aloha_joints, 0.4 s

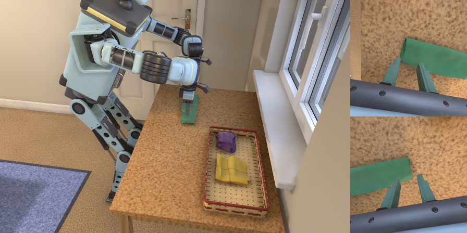R joints 123 38 -117 114 -94 66 -106, 440 -168 836, 0 1 -100, 2 -100 -1, 35. L joints 86 30 -73 111 66 -99 76, 436 106 837, 1 0 -100, 3 -100 0, 35. Torso joints 416. Base. Camera 527 -1273 1561, -11 82 -57, 99 15 2
[1.502, 0.523, -1.276, 1.932, 1.152, -1.733, 1.334, 0.32, 2.142, 0.657, -2.050, 1.984, -1.647, 1.153, -1.842, 0.32, 0.416, 0.000, 0.000, 0.000]

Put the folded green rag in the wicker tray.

[1.410, 0.549, -1.316, 1.866, 1.057, -1.614, 1.256, 0.32, 2.020, 0.619, -2.081, 1.906, -1.751, 1.072, -1.831, 0.32, 0.416, 0.000, 0.000, 0.000]
